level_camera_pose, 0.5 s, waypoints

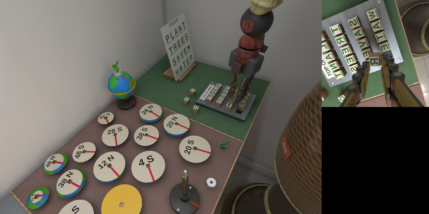R 245 512 533, 0 100 1, 61 0 -80, 21. Base. Camera 602, -6 72 69, 100 8 0
R561628383500600501561500420021 B500500500

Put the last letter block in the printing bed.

R565631375500600500582500443013
